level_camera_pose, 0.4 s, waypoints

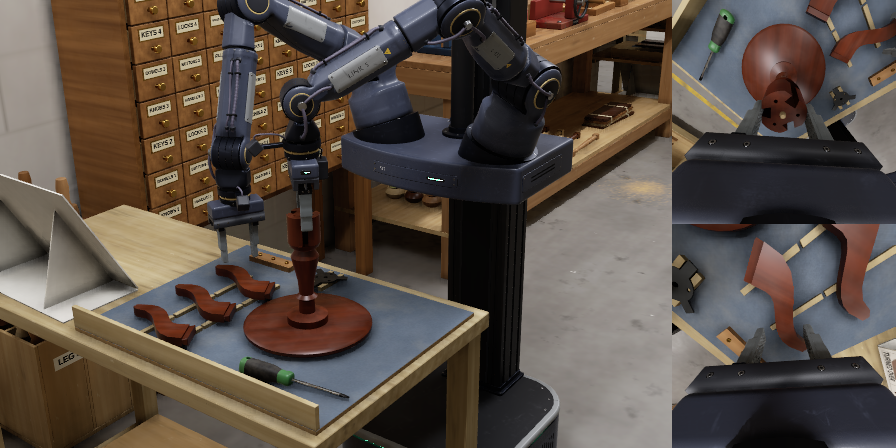R -230 765 1771, 1 100 0, -92 1 -39, 55. L -77 608 1562, 0 100 0, -14 0 99, 57. Base. Camera 848, -1 37 93, 100 3 0
R443691693501600500408501461055 L481652641500600500486500599057 B500500500

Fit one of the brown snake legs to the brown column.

R442691693 L481653641500600500487500599047
